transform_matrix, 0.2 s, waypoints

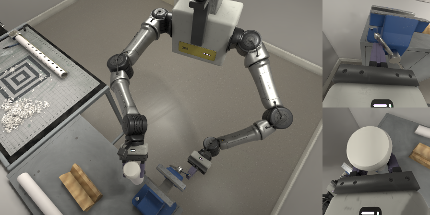R 793 12 243, 79 33 -51, 39 -92 0, 48. L 679 194 62, 96 -28 -2, -28 -96 -5, 0. Base. Camera 889 202 978, -45 -25 -86, -42 90 -4
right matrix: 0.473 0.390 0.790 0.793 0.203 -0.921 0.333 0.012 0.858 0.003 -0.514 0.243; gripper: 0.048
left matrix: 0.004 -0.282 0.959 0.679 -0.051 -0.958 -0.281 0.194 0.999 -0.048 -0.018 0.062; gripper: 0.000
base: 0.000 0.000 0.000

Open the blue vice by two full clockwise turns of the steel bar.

right matrix: 0.475 0.389 0.789 0.794 0.204 -0.921 0.331 0.013 0.856 0.004 -0.517 0.245; gripper: 0.038
left matrix: -0.014 -0.267 0.964 0.672 -0.051 -0.962 -0.268 0.169 0.999 -0.052 0.000 0.095; gripper: 0.001
